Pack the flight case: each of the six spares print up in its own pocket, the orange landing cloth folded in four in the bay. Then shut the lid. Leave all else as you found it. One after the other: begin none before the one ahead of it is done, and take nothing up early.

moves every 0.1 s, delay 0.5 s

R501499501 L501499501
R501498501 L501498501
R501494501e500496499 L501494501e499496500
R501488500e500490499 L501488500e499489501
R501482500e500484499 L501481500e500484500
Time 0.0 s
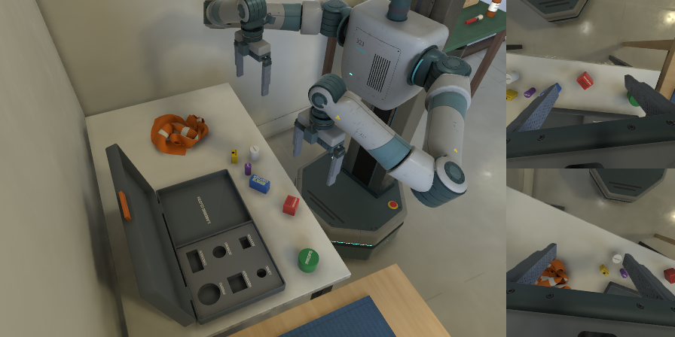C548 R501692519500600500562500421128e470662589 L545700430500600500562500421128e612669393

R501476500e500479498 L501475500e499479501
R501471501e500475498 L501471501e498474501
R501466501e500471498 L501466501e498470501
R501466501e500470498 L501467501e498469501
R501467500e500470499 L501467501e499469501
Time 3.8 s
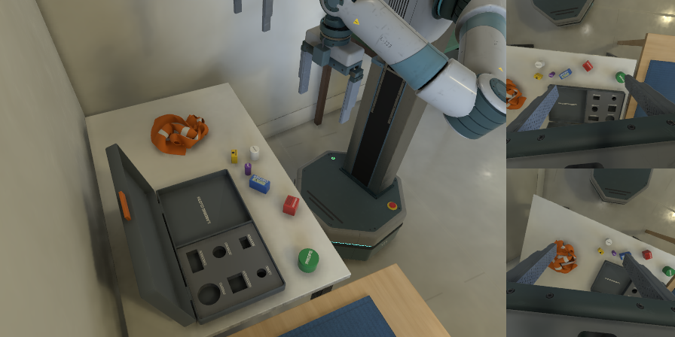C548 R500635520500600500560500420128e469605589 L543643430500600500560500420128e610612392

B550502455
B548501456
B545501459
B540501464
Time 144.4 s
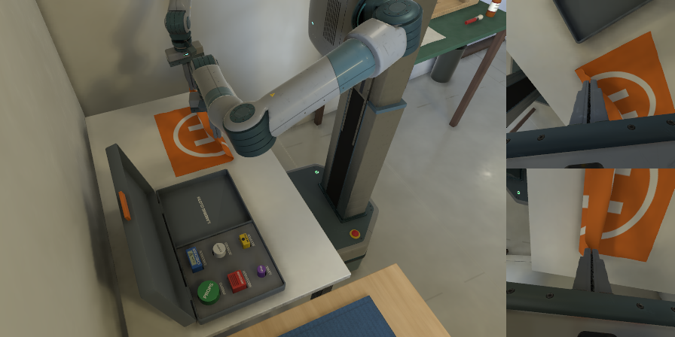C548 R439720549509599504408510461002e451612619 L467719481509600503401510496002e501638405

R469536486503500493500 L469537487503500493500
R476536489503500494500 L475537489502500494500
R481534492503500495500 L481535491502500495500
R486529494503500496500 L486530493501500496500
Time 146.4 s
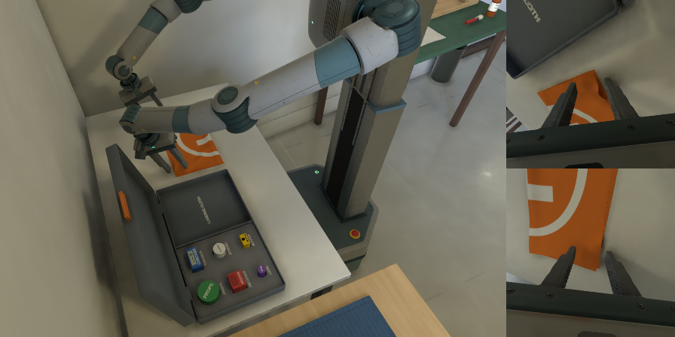C548 R409744536531594513413534464070e445638574 L437744469532594513405532497068e492651437

R500447519499529506500 L494471525496465505500
R506454527499537508500 L498483533496459506500
R511463533499542509500 L502495536495456506500
R513468536500544509500 L504501536495455505500
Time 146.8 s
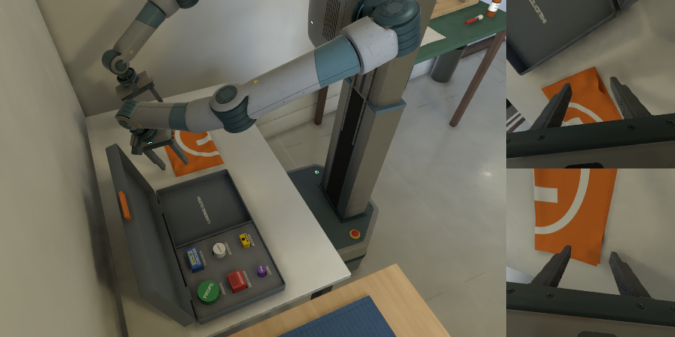C548 R407737536531594513413534464074e444634576 L435737468531594513405532496074e492648435

R513470537501544509500 L505503536494455504500e502504499
R513470537503544508500 L505504534494455503500e499503505
R513470537504544508500 L505504534493455502500e496502513
R513470538505544508500 L505504534493455502500e494504520
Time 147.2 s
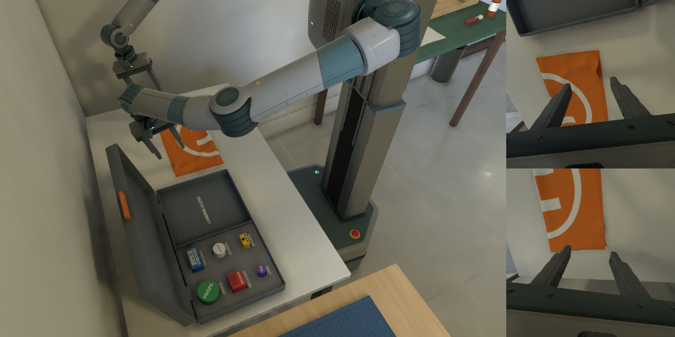C548 R407721542526597502404526494074e443621592 L432729477519596518412525459074e492643426

R514470539506544507500 L506504534492455500500e492504528
R513470539507543506500 L507503534492455500500
R512474534506538504500e519481527 L508503534492455498500
R510479527506531503500e513486517 L508504533493456498500
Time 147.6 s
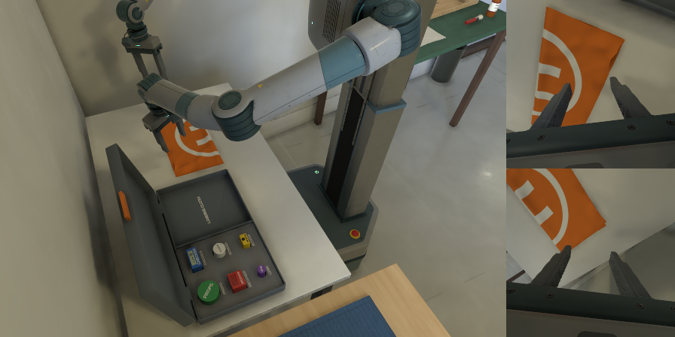C548 R410712554514599494411515542074e450610616 L433730488505598517443517420074e494644423

R507486517504520502500 L508503529494461497500
L507502524495468498500
L504500515497479498500
R502498500
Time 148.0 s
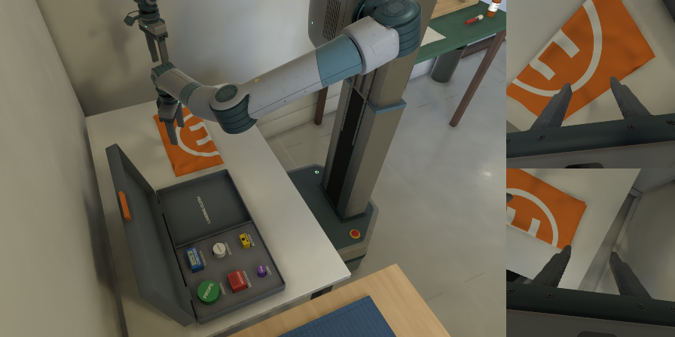C548 R414702567503600496441505580074e458602631 L435732500498600508489508401074e492645430

L502500501500496500500
L502499500
hold
hold
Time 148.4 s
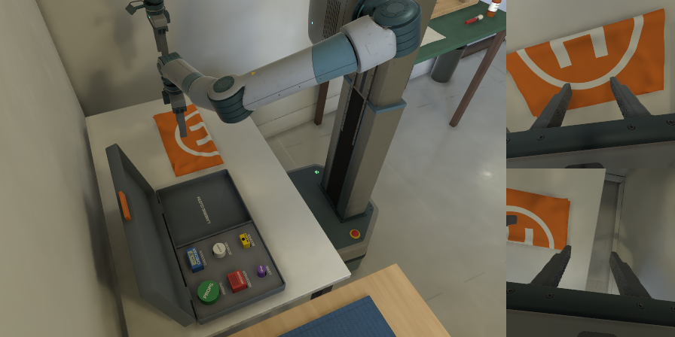C548 R416698573500600500460500592074e463598637 L437733509500600501532501405074e489647442

hold
L504508498
L506518497
L508530495500499500500
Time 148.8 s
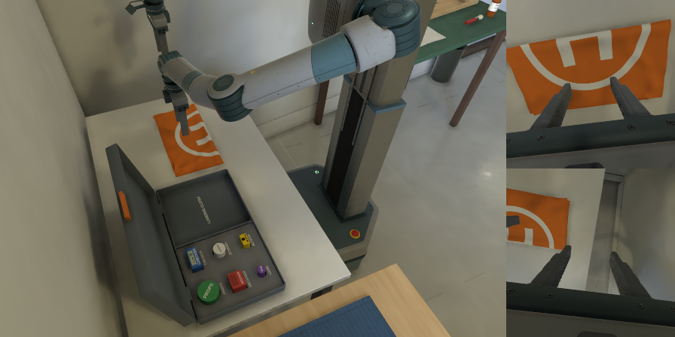C548 R416698573500600500460500592074e463598637 L437733510500600500538500407074e489648445

L507535496e507518507
L505534496
L503528498
L502517499
hold
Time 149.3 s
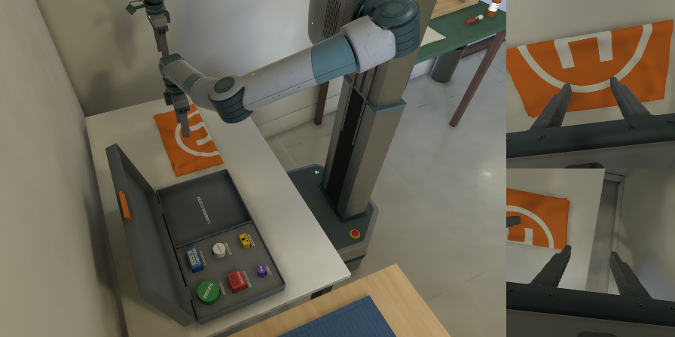C548 R416698573500600500460500592074e463598637 L438737510500600500538500407074e490649444

hold
L502504499
hold
hold
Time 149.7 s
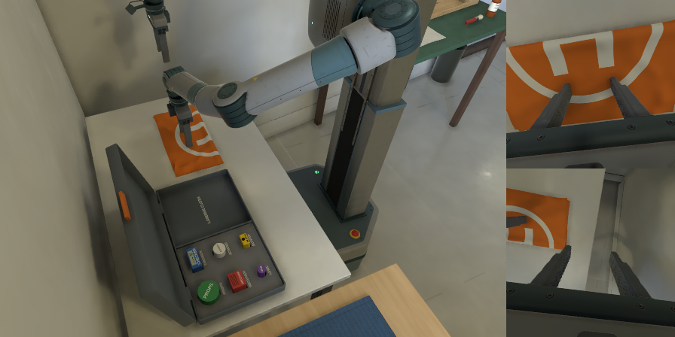C548 R416698573500600500460500592074e463598637 L439748509500600500538500408074e492655447

L502504499500500500490
L502504499500500500490
L502504499500500500490
L502504499500500500490
L502504499500500500490
L502504499500500500490
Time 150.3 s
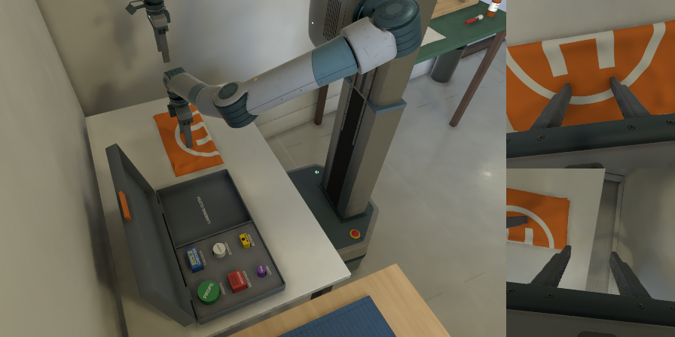C548 R416698573500600500460500592074e463598637 L439748509500600500538500408074e492655447

L502504498500500500490
L502504498500500500490
L502504498500500500490
L502505498500500500490
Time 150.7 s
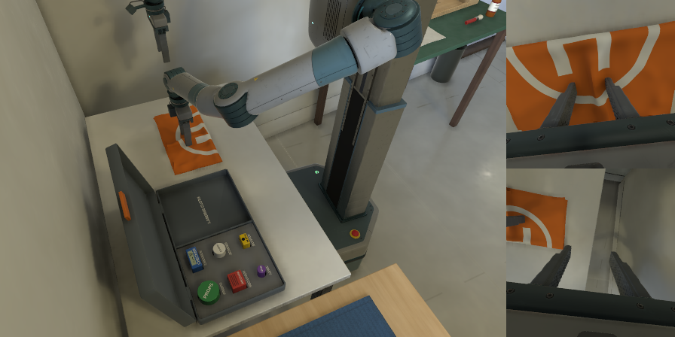C548 R416698573500600500460500592074e463598637 L439748509500600500538500408055e492655447

L502504498500500500490
L502504498500500499490
L502504499500500499490
L502504499500500500491
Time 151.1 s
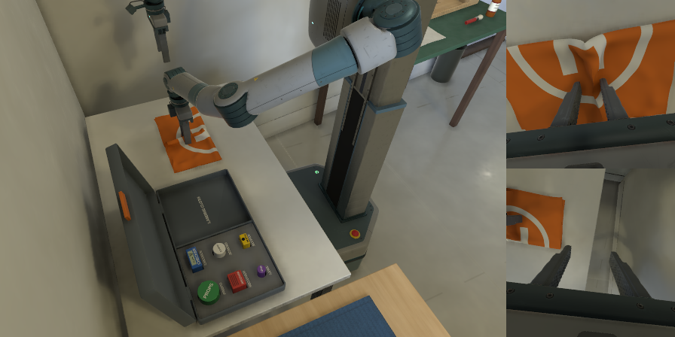C548 R416698573500600500460500592074e463598637 L439748509499600500538500408035e492655447

L502505499500500500492
L502505498500500500495
L502504498500500500495
hold
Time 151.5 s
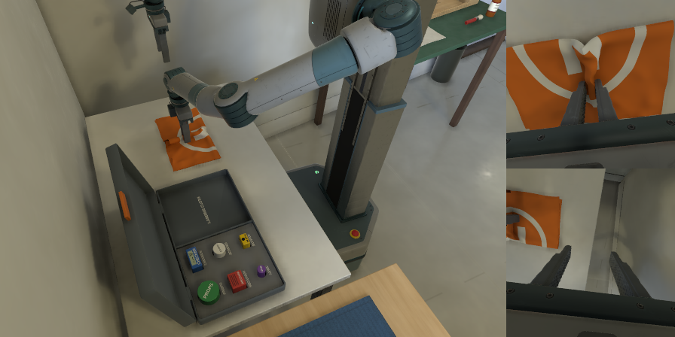C548 R416698573500600500460500592074e463598637 L439748509500600500538500408018e492655447

hold
hold
L502500499
hold
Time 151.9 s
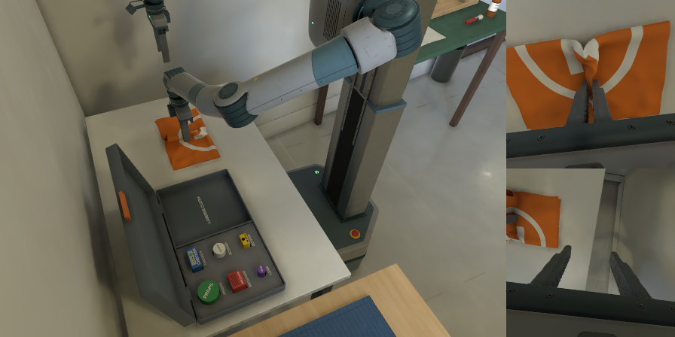C548 R416698573500600500460500592074e463598637 L439748509500600500538500408008e492655447

L502494499
L502486499
L501467499
L501450500500500500490
L501436499e488466487
L501429499
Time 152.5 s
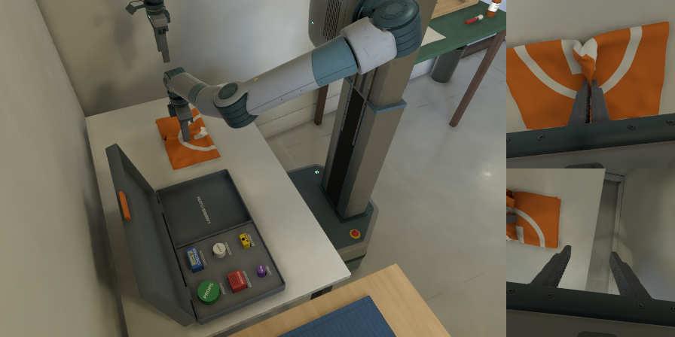C548 R416698573500600500460500592074e463598637 L439747509500600500538500408004e492655447

L502426498
L502428494501500499500
L504444479502500500500
L506463463503499500500e507482458
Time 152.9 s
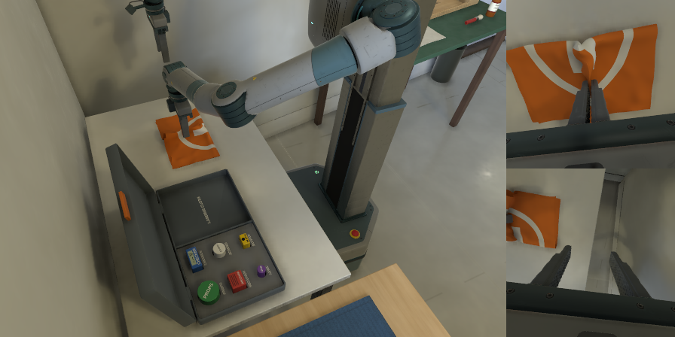C548 R416698573500600500460500592074e463598637 L439740509499600500538500408004e491652444

L508487451505499501500e515494448
L508502445505500501500
L508513444506500502500
L508517444505500502500
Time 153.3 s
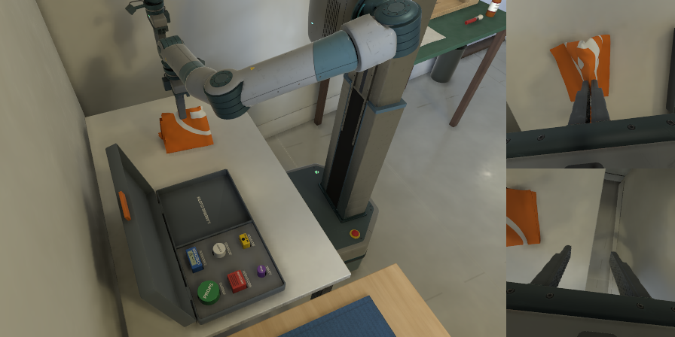C548 R416698573500600500460500592074e463598637 L439716509499600500538500408004e488639438

L509517445506500502500
L510517445506500503500
L513516445507500503500
L515516445507499503500e541510451
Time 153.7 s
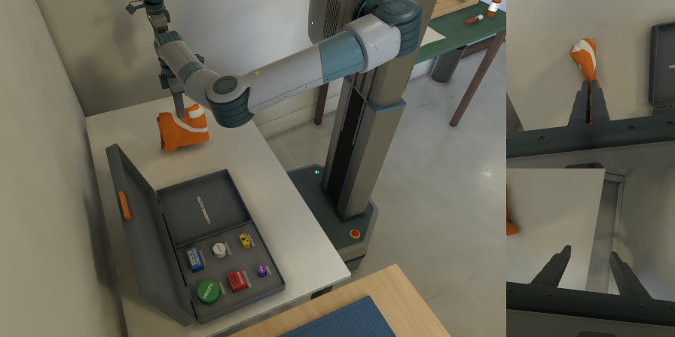C548 R416698573500600500460500592074e463598637 L441709493498600505539506408004e493636418

L518515446509500504500e545509451
L520514447510500504500
L522514449510500504500
L522514450510500504500
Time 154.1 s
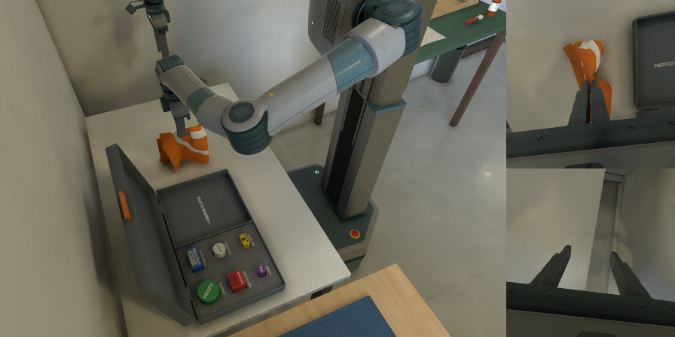C548 R416698573500600500460500592074e463598637 L443714477496599511538512408004e502640405

L522515451510500504500
L521515452510500504500
L521516454509500504500
L520517456508499504500e543504478
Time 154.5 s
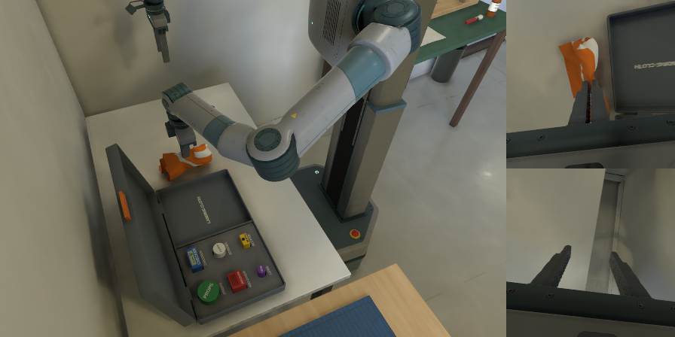C548 R416698573500600500460500592074e463598637 L448720459492598520538522410004e516643388

L519518458507499504500
L518518459507500503500
L518520461506500503500
L516520463
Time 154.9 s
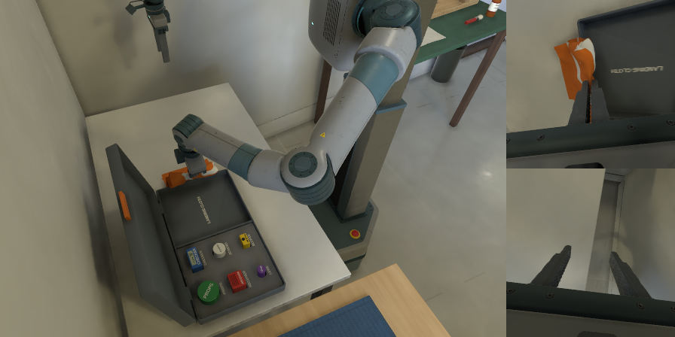C548 R416698573500600500460500592074e463598637 L455724443488594531537533413004e533646376

L515522466503500502500
L514523469
L513522472
L512519476
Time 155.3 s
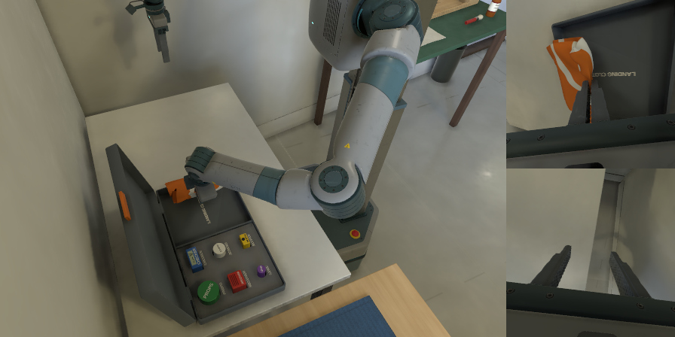C548 R416698573500600500460500592074e463598637 L461730429484591539536542417004e547647369

L509513483
hold
L502502497
hold
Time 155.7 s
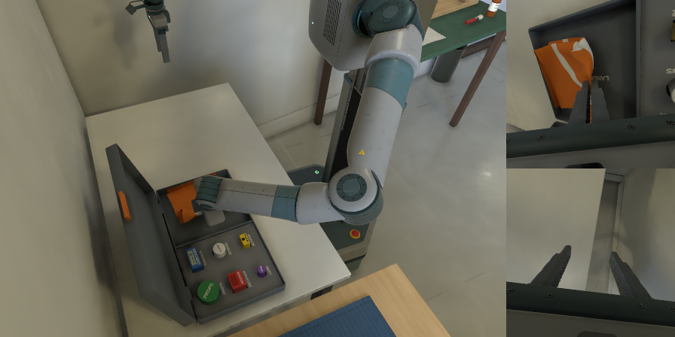C548 R416698573500600500460500592074e463598637 L466738417482588543534547419004e556650367

hold
hold
hold
hold
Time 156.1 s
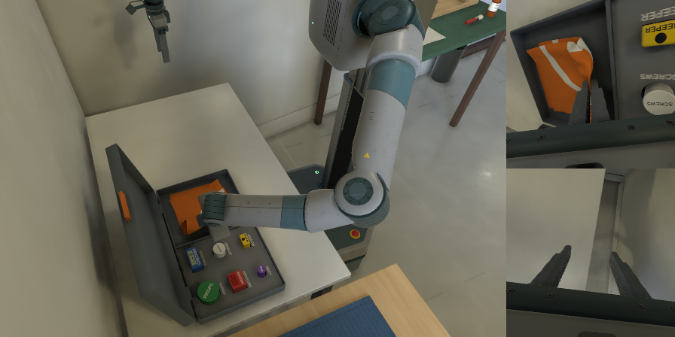C548 R416698573500600500460500592074e463598637 L469743411482588543534547419004e559651366

L500499501
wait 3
L501498500500500500526
L501496500
L502491498
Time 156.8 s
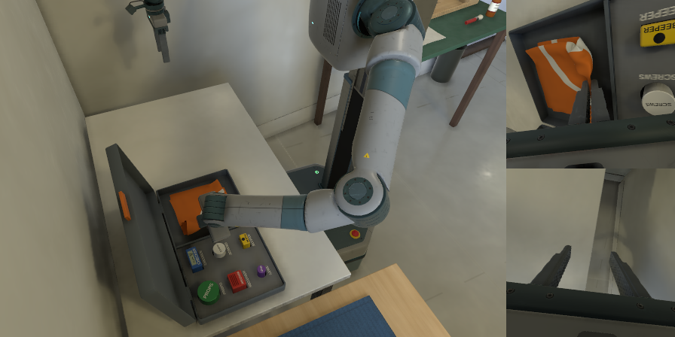C548 R416698573500600500460500592074e463598637 L469743411482588543534547419004e559652366

L503485495
L506475489e506486492
L508467484e509480489
L508466482
L508471485
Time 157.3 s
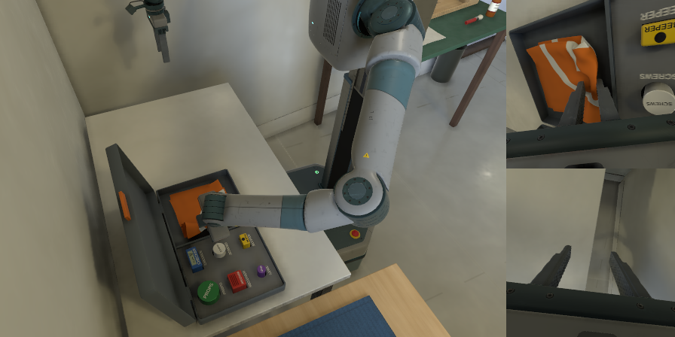C548 R416698573500600500460500592074e463598637 L468743411482588543535547419030e559651366

L505481491
L503490496
hold
hold
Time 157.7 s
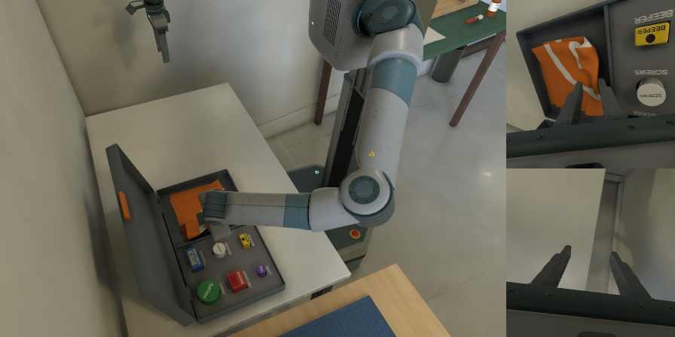C548 R416698573500600500460500592074e463598637 L470736408482588543535547419030e561647364

hold
L499487498497500499540
L496473496494500498540
L492454494491500497540
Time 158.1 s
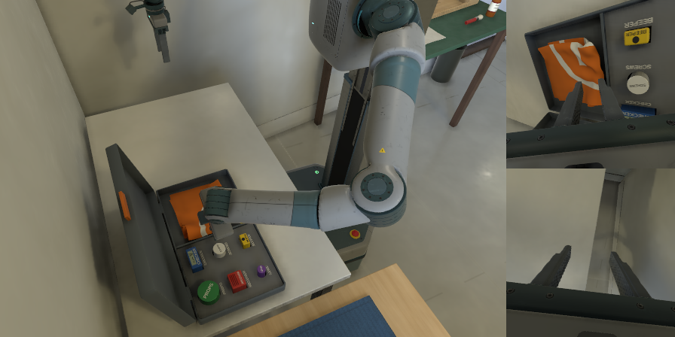C548 R416698573500600500460500592074e463598637 L471729404482588543534547419030e564643362

L490442492488500496538
L489433491486500496500
L489430491485500495500e474464499
L489429490485500495500e472463501
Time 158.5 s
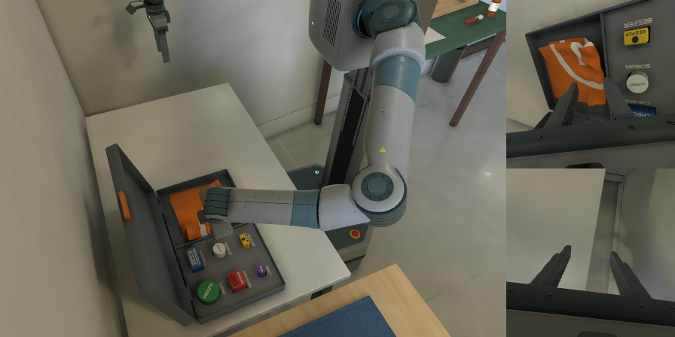C548 R416698573500600500460500592074e463598637 L471727404483589542535546418063e564643361

L488429490485500494500e468462504
L487429489485500495500
L484430488485500495500
L476435484486500495500
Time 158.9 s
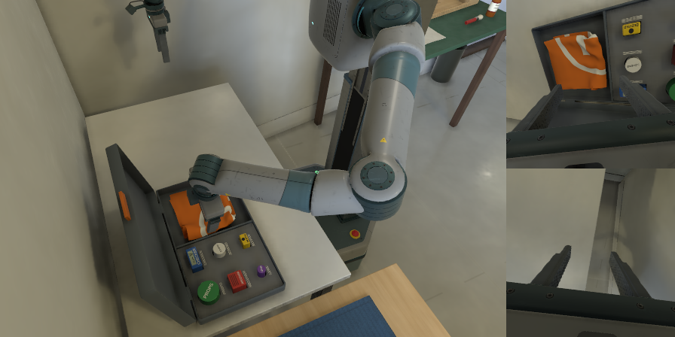C548 R416698573500600500460500592074e463598637 L468709401486594530536533413108e560634360

L465443481488499495500
L453459477491500497500
L443474474494500498500
L438488472e444488535
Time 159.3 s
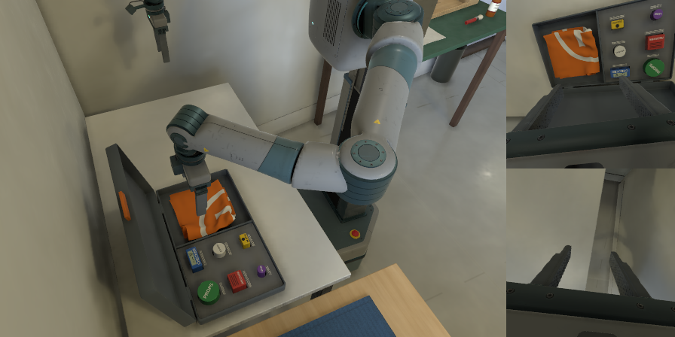C548 R416698573500600500460500592074e463598637 L463683397492599511538513408108e549619361

L437496472e444491539
L445500475e450492540
L456501480
L473501487
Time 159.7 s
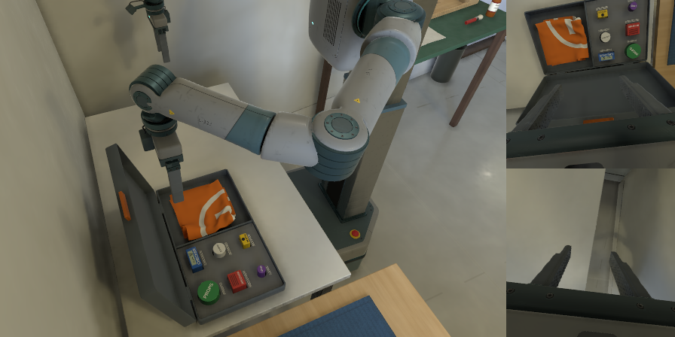C548 R416698573500600500460500592074e463598637 L451668391496600501539502408108e537612366

hold
hold
hold
hold
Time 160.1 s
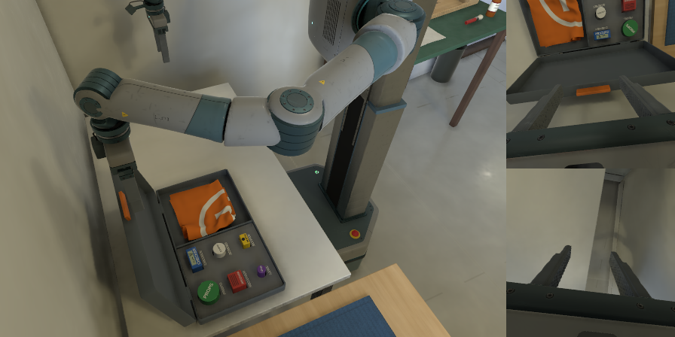C548 R416698573500600500460500592074e463598637 L431667383498600500539501408108e520608377

hold
hold
L501510500
L501521499
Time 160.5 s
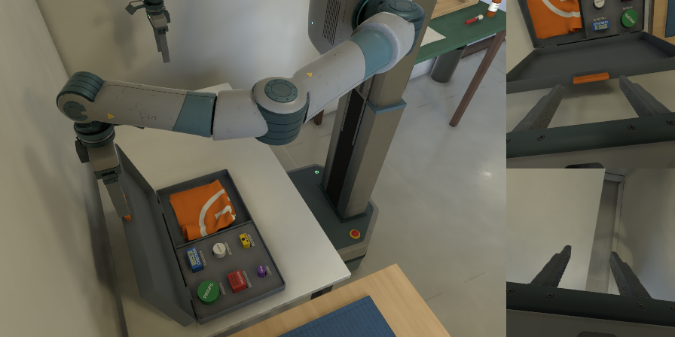C548 R416698573500600500460500592074e463598637 L426667380497600499538500408108e514607383

L501529499
L500529499
L501521499
hold
hold
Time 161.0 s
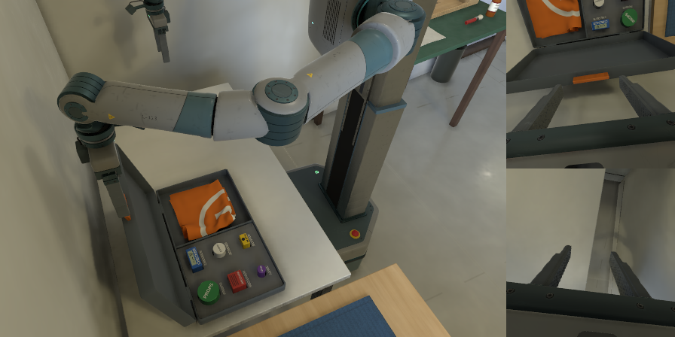C548 R416698573500600500460500592074e463598637 L426668380497600499538500408108e514608383

hold
hold
hold
L501499500500499500460
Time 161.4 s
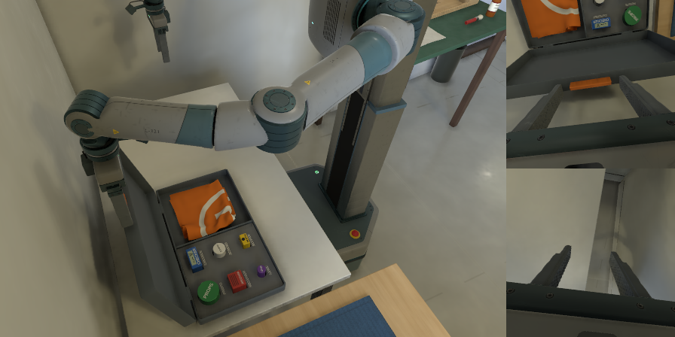C548 R416698573500600500460500592074e463598637 L426677380497600499538500408108e514613383

L501499500500499500460
L502499500500500500460
L502499500500500500460
L502499500500500500490
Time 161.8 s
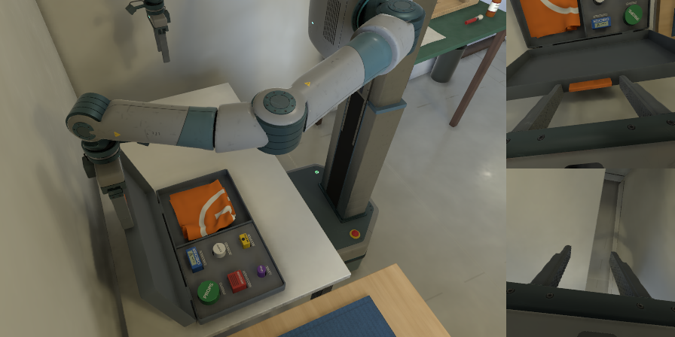C548 R416698573500600500460500592074e463598637 L426678380497600499538500408108e514613383

L502499500500500500490
L502499500500500500490
hold
L508497503500500501500
L518494507499500502500
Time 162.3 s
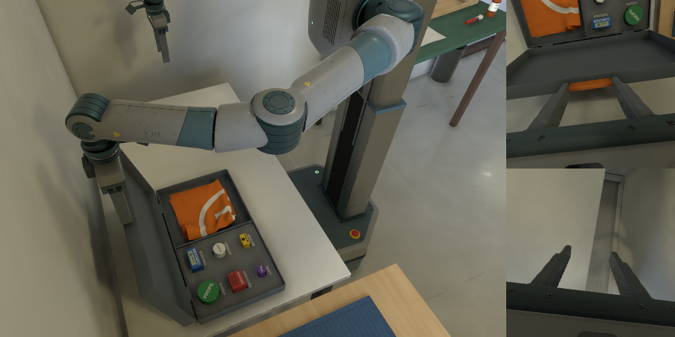C548 R416698573500600500460500592074e463598637 L426678380497600499539500408080e514613383

L532492513499500504500
L546491519498500505500e545501465
L556492523498500505500e551501464
L562496525498501506500e553502466
L564501526498501505500e554505470
L564507526498500506500e551507475
L563513526498500506500e549508479
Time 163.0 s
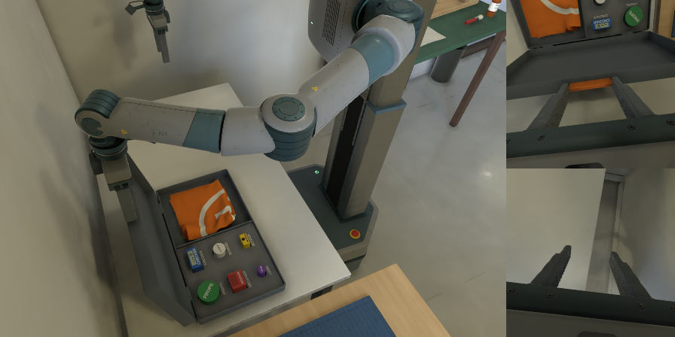C548 R416698573500600500460500592074e463598637 L429677381493600497539500408080e520614378

L562518526498500506500e547508482
L561523525498500506500
L559529524498500506500
L556534523498500506500
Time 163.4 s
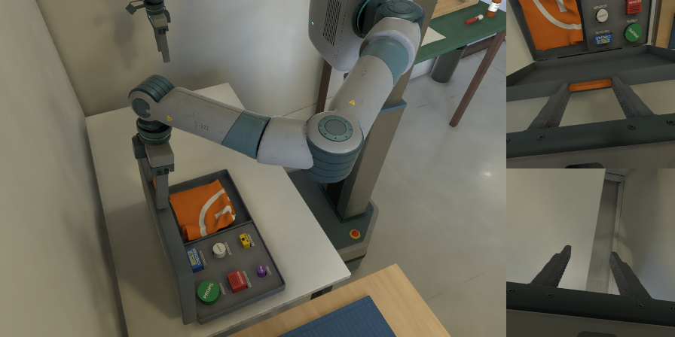C548 R416698573500600500460500592074e463598637 L447675389485599493539500408080e538614365

R501499500 L553538522498500506500
L550543520498500506500
L546547519498500506500
L543551517498500505500
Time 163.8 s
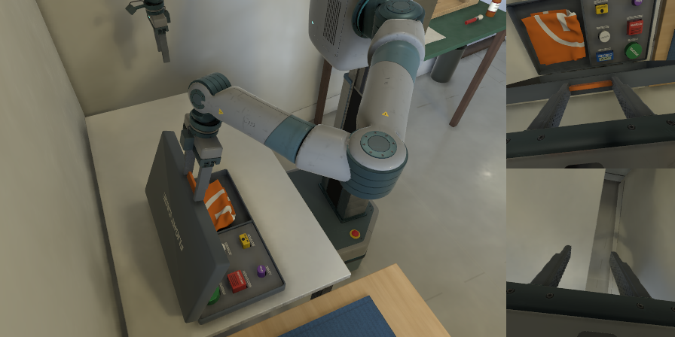C548 R416698573500600500460500592074e463598637 L467680397476597490539500408080e555617358

L539554516499500504500
L534556514e514526504
L530557512e509525505
L524554509501500498500e504522505
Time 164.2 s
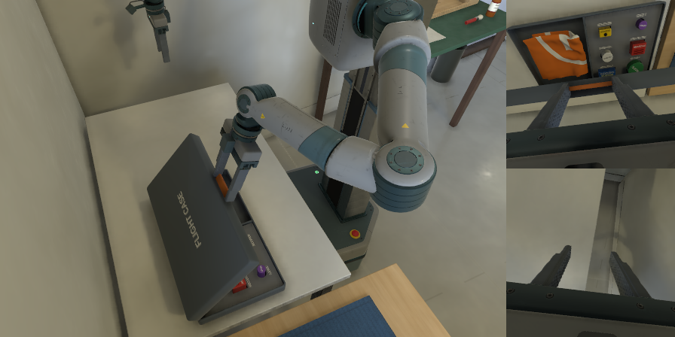C548 R416698573500600500460500592074e463598637 L484691405468594486539500408080e568623356

L518548507
L513540504
L509533503
L507526502
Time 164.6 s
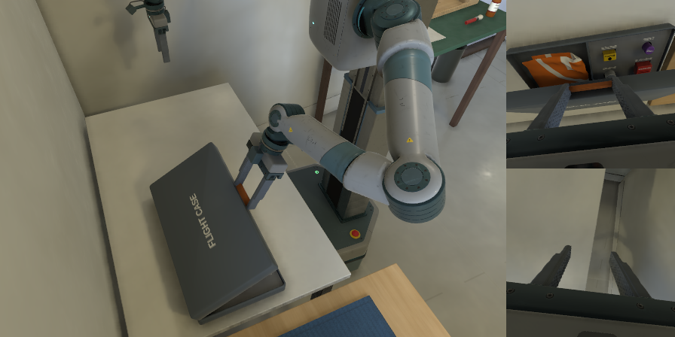C548 R416698573500600500460500592074e463598637 L497708410461590484539500408080e576632356

L505521501
L504517501
L503513501
L503511500
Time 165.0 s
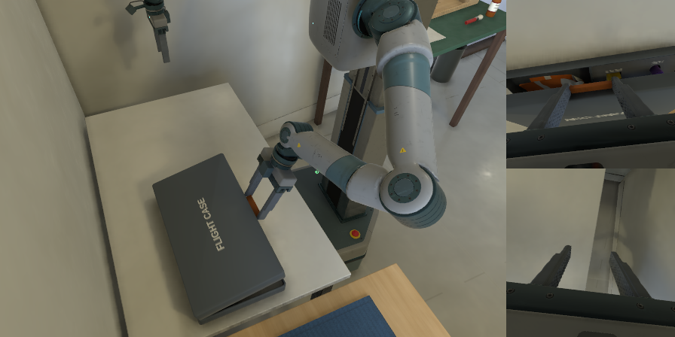C548 R416698573500600500460500592074e463598637 L503725413461591484539500408080e578640358

L503508500
L502507500
L502506500
L502506500
